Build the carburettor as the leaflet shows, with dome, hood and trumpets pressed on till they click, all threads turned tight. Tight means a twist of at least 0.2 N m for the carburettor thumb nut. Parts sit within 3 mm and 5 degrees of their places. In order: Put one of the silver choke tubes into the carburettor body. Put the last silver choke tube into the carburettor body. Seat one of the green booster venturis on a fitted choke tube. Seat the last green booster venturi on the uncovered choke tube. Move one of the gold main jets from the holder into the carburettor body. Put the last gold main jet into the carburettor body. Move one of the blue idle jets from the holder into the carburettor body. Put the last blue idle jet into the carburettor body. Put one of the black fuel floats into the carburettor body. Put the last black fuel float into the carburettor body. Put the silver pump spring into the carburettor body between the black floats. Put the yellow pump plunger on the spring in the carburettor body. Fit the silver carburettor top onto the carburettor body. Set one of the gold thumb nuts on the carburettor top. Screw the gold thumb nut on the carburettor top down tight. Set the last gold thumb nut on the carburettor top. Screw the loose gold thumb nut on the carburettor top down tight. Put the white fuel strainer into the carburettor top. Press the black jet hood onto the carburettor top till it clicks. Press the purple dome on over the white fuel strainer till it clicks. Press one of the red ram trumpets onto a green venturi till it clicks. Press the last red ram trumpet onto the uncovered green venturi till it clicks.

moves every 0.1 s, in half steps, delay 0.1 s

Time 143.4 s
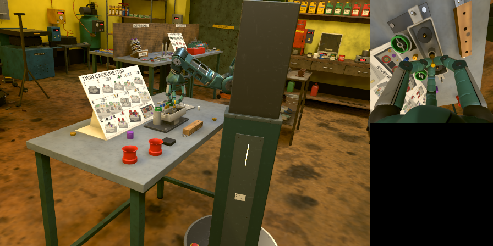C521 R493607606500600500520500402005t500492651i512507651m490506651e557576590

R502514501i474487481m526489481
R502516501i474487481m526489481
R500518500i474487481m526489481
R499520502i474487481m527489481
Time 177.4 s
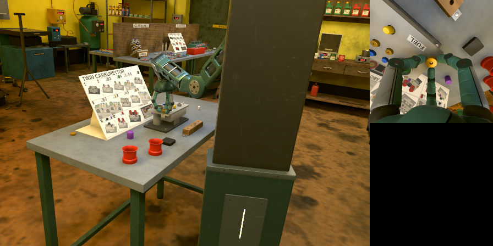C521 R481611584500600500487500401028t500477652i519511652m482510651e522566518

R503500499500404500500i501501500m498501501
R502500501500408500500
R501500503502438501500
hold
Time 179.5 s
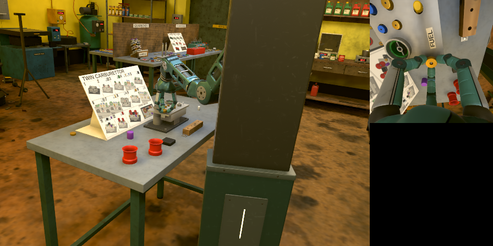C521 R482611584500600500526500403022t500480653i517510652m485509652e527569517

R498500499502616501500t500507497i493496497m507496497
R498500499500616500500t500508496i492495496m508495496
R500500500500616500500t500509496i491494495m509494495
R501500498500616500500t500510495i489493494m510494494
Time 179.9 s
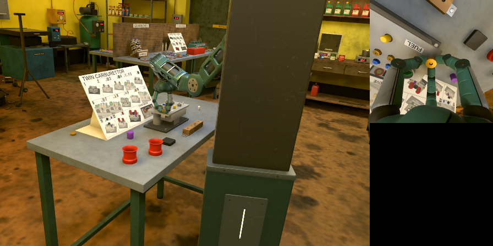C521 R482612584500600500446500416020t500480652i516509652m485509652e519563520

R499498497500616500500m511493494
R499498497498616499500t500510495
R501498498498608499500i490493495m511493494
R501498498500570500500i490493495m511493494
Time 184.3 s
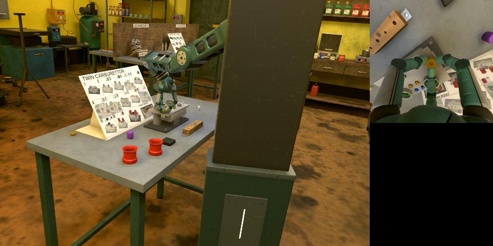C521 R482612584501600501400501504020t500481652i516509651m485509651e507541536

Rt500510496i490494495m511493494
R499498497i490493495m512492494
Rt500508497i492495496m509494495
Rt500502499i497498499m503498499
R499498497499492502500t500499500i501500500m499500500
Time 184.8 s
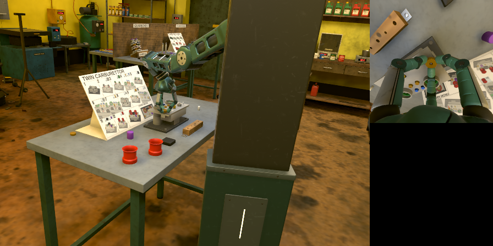C521 R482612584501600501400501504020t500481652i516509652m485509652e507541536

R499500497499458502500t500499500i501501500m499501500
R499500497500424500500t500498500i502501500m499501500
R499500497500406500500m499501500
R500500500500404500500t500499499
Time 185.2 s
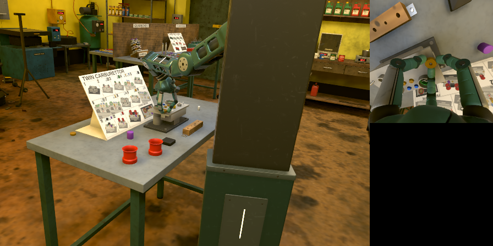C521 R482611584500600500405500468025t500478653i518510652m483510652e511552529

R502500501500402500500
R502500501500402500500
R500500500500404500500
R501500498502404501500
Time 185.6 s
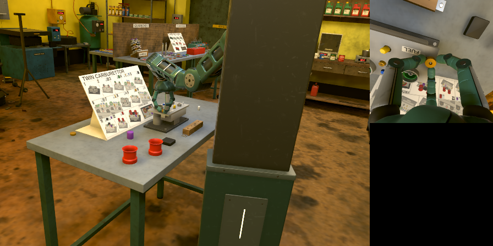C521 R482611584500600500441500419026t500477652i518511652m482510652e516561522

R503500499502404501500t500500501i501501500m498501500
R503500499500404500500
R502500501500404500500
R502502501500410500500
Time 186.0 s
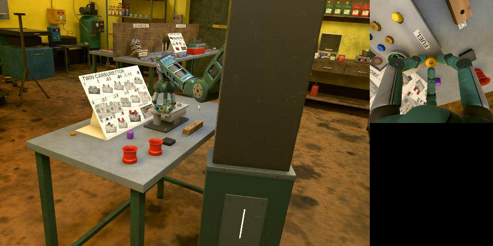C521 R482611583500600500515500401028t500477652i519511652m481511652e526569517

R501502503502442501500i501501500
Rt500499500
R500500500500496500500m499500500
R501500498
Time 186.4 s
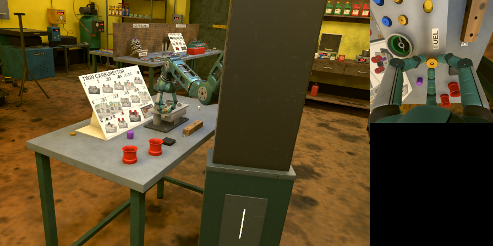C521 R482611584500600501547501412029t500477653i520512652m480511652e529570517

hold
Rt500503500i498499500m502499500
R500500500500502500500t500505500i496498500m504498500
Rt500505500
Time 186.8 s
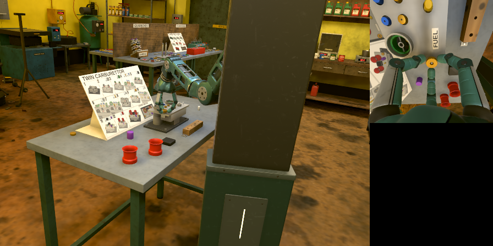C521 R482611584500600501547501412026t500479653i519511652m481511652e529570517

R500500500498502499500t500505500i496498500m504498500
R501500498498510499500t500502499i498499499m501499499
R501500498500548500500t500505498i494496497m505497498
R501500498500590500500t500507496i491495495m508496496
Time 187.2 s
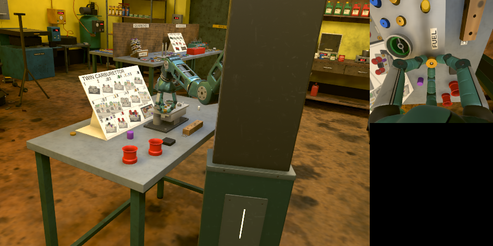C521 R482611584500600500541500409022t500481653i518510652m484509652e528569517

R499500497500612500500t500509496i490495495m508495496
R499500497500616500500t500509495i490494495m509495495
R499498497500616500500t500510495i489493494m510494494
R499498497501618498500t500511495
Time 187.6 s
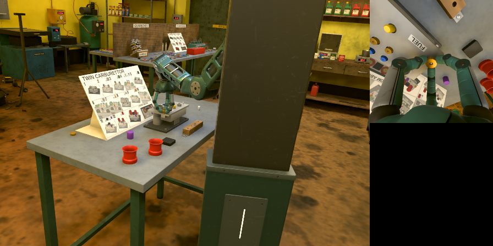C521 R482612584499600500465500406020t500481652i516509652m485509651e521566519

R499498497501618498500m510494495
R499498497498616499500
R499498497498616499500
R499498497498610499500
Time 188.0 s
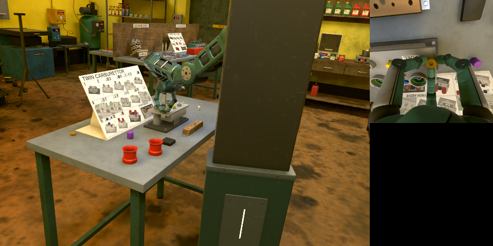C521 R482612584499600500404500472020t500481652i516509651m485509651e510550531

R499498497498570499500
R499496497498528499500
hold
hold
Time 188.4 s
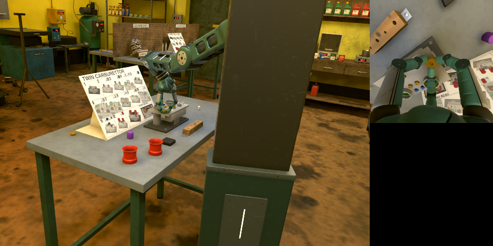C521 R482612584500600500400500504020t500481652i516509651m485509651e507541536

Rt500508497i492495496m508495496
R499498496500492500500t500503499i497498499m503498499
R497498497500460500500t500499500i501500500m499500500
R497500497500424500500t500499500i501501500
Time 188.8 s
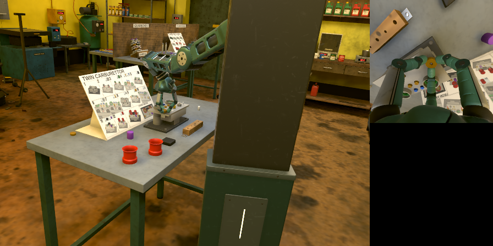C521 R482612584500600500400500493022t500480653i517510652m484509652e508544534

R499500496500406500500t500499500i502501500m498501500
R501500498500404500500t500499499
R500500500500404500500i501500500
R500500500500402500500
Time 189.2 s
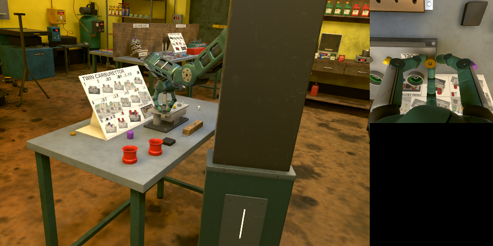C521 R482611584500600500427500431026t500477652i518511652m482510652e514558524

R502500501500402500500
R502500501500404500500
R503500499500404500500t500501500
R501500498500404500500
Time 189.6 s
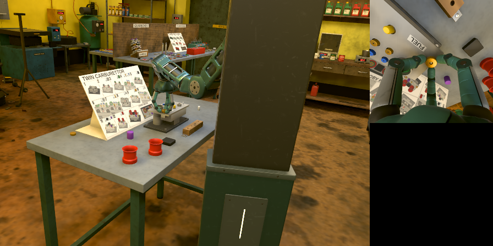C521 R482611584500600500489500401026t500478652i518511652m482510652e523567518

R502500501500404500500
R502500501502410501500
R502500501502442501500
hold
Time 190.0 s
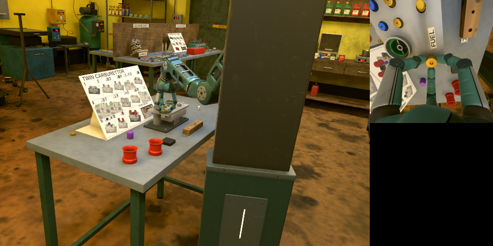C521 R482611584500600501546501411026t500478652i519511652m482510652e529570517

hold
hold
Rt500504501i501501501m503498501
hold
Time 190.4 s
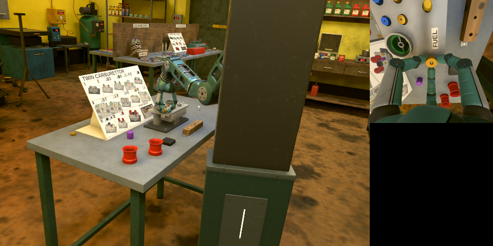C521 R482611584500600501547501412026t500478652i519511652m482510652e529570517

R500502500498502499500t500505500m503498500
R500502500498510499500t500503498i496497498m503498498
R501502498500548500500t500505497i492495497m507496496
R501500498500590500500t500505497i492495497m507496496
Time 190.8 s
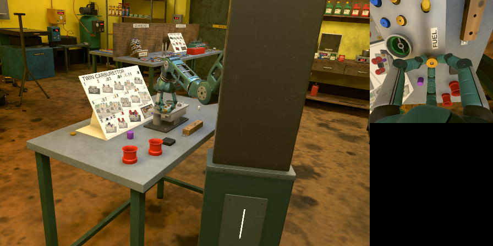C521 R482611584500600500541500409022t500481653i519511652m485509652e528569517

R501500498500610500500t500507497i492495497m508495496
R501500498500616500500t500509496i492495496m509495495
R501500498500616500500t500510495i491494495m510494494
R501500498499618497500t500511495i490494494m510493494
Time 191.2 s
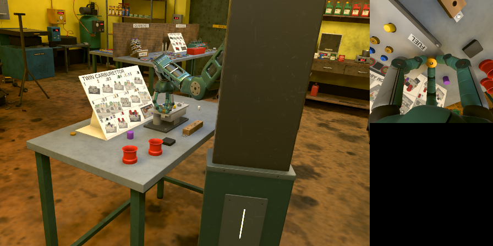C521 R482612584499600500456500410020t500481652i517510652m486508651e519564520

R501498498499616497500m510493494
R501498496498616499500i490494495m510493494
R501498496500616500500
R499498496498610499500t500510495m510493494
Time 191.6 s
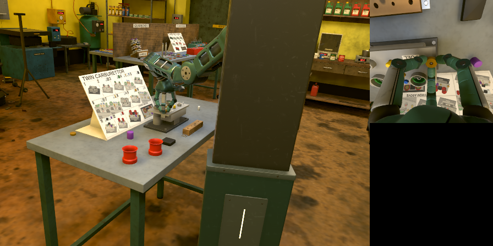C521 R482612584499600501404500473020t500481652i517510651m486508651e510550530

R500498494498570499500i490493495m510493494
R500498494498528499500i490493495m510493494
Ri490493495m510492494
Rt500510496i490493495m510492494
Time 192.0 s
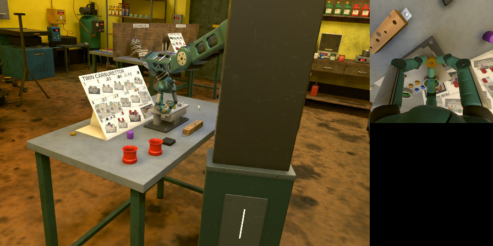C521 R482612584501600501400501504020t500481652i517510651m485508651e507542536

Rt500507497i493495497m508494496
R499498496497498501500t500503499i497498499m503498499
R499498496497490501500t500499500i501500500m499500500
R498498495497458501500t500499500i501501500
R498500495499424502500t500498500i502501500m499501500
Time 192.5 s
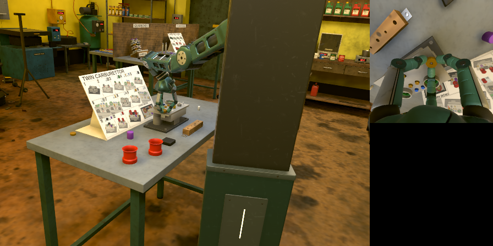C521 R482612584500600500400500499023t500480652i518510652m484509652e508544534

R499500496500406500500i501501500
R501500498500404500500t500500499i500500499m500500499
R500500500500404500500i499499500m500500499
R502500501500404500500
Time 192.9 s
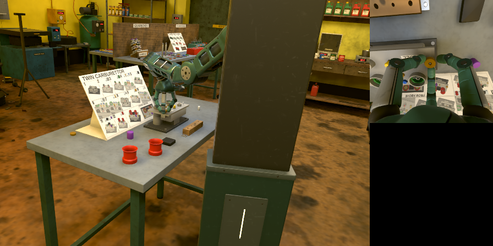C521 R482611583500600500417500445026t500477652i519511651m483510652e512555526

R500500500500404500500t500501499
R500500500502402501500t500502499
R503500499502402501500
R503500499500404500500t500501500
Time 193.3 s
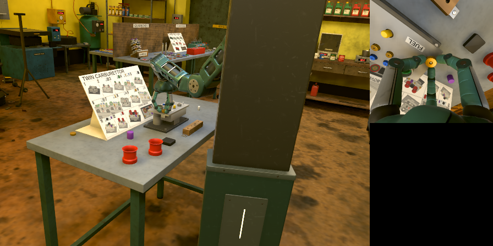C521 R482611584500600500480500402025t500478651i518511652m483510651e523567518

R502500501500404500500
R500502500500410500500
R502502501502442501500
hold
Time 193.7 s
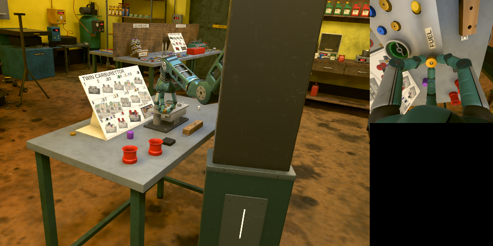C521 R482612584500600500538500408025t500479651i518511652m483510651e528569517

R500500500i500500499
hold
Rt500500501i501501500m500500501
Rt500502501i502501501m502499501
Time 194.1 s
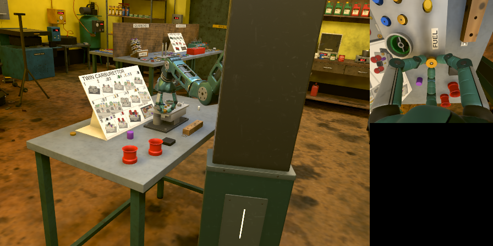C521 R482612584500600501547501412025t500479651i519511651m483510651e529570517

R500500500498502499500t500503501
Rt500504501m503498501
R501500498500510500500t500501499i498499499m502499499
R501500498500548500500t500504497i493496497m506496496
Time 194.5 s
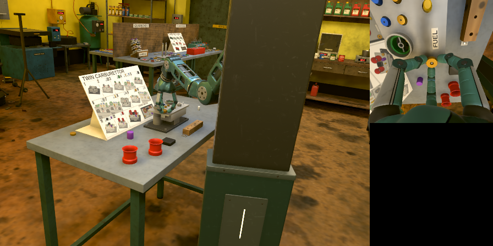C521 R482611584500600500544500410024t500481653i520512652m484509653e528570517

R501502498498588499500
R500500500500610500500t500506498i495497499m504497498
R500500500501616498500t500507497i495497498m505497498
R501500498501618498500t500508497i494496497m506496497
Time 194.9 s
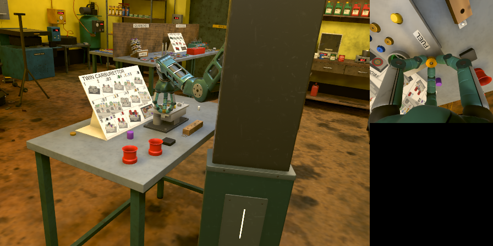C521 R482612584500600500475500403021t500480652i517510651m486508651e521565519

R501500498500616500500t500509496i493495496m508495496
R501500498500616500500t500510496i492495496m509494495
R501498498498616499500t500511496i491494496m511493495
R501498498498616499500t500512495i490493495m511493494
